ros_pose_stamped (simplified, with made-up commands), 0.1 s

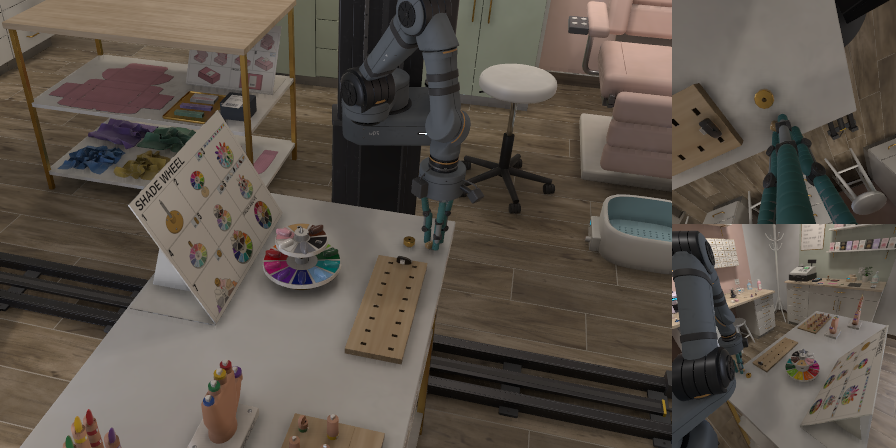R 436 107 23, 0 0 -100, -100 -4 0, 19. Base. Camera 1769 -139 985, -82 1 -57, 1 100 1
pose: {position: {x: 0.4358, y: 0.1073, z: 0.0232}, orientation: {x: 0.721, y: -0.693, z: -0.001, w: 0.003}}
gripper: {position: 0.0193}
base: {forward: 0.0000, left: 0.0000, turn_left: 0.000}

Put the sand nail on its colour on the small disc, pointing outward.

pose: {position: {x: 0.4391, y: 0.0914, z: 0.0506}, orientation: {x: 0.742, y: -0.670, z: 0.000, w: 0.002}}
gripper: {position: 0.0002}
base: {forward: 0.0000, left: -0.0002, turn_left: 0.000}
